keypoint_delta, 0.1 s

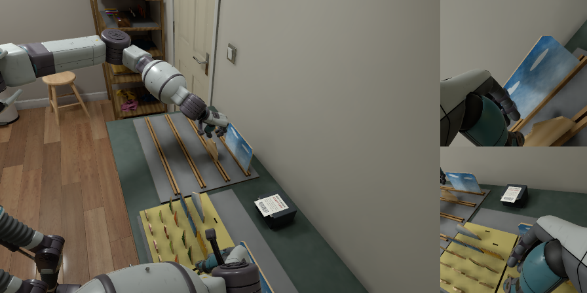R 30 653 344, -56 76 33, 77 34 53, 19, tips 21 38 153, 30 78 154, 6 78 154. L 42 729 1014, -8 92 38, -91 9 -40, 20, tips 22 -38 153, 30 -78 155, 6 -78 155. Base. Camera 881, 6 62 78, 100 -9 0

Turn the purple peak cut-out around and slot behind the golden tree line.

R500499500503502503496499498t500500501i500500500m500500501 L499502499497501500505500503t500501500 B500500500
